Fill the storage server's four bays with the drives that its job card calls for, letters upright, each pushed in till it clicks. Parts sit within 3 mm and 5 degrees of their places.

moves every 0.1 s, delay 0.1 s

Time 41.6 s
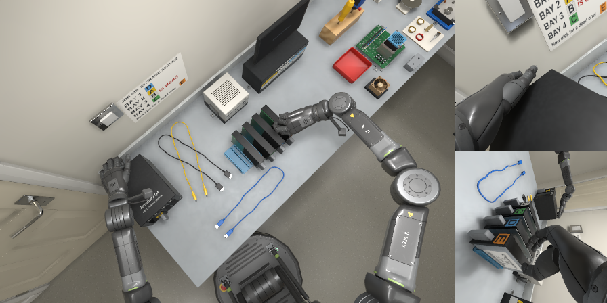C577 R552735334458580543426497433034t515522624i524571625m506571626r490540566l479539559e619673266 L410742288496594534550531419000t565404580i523420605m505416611r487422606l468432591e442715176

R498509502499500501500
R502506502
R504505503
R503506503
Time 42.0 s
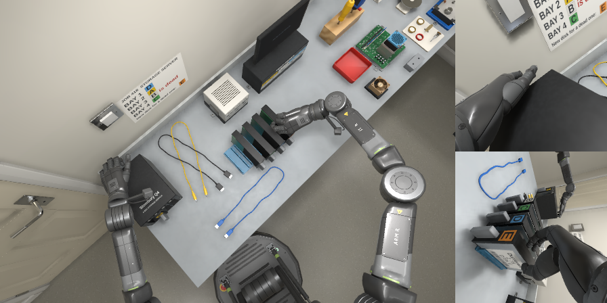C577 R551740336457580541426494433034t515522624i524571625m506571626r490540566l479539559e615677268 L410742288496594534550531419000t565404580i523420605m505416611r487422606l468432591e442715176

R501507501
R500508500
R500506499
R500504499
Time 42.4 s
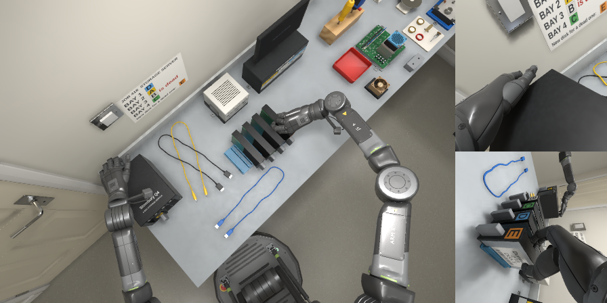C577 R552743337456580541426494433034t515522624i524571625m506572626r490540566l479539559e613679268 L409742288496594534550531419000t565404580i523420605m505416611r487422606l468432591e442715176

hold
Rm501500499
hold
hold
